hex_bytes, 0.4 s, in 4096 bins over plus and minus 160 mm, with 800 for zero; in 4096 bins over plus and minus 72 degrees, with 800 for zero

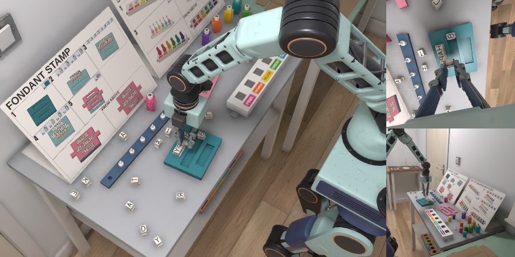R -19 1070 655, -1 100 -1, 91 1 -41, 18. Base. Camera 1156, 0 84 54, 100 0 0

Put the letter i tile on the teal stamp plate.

9DA8D590D8057F482FE97800800800
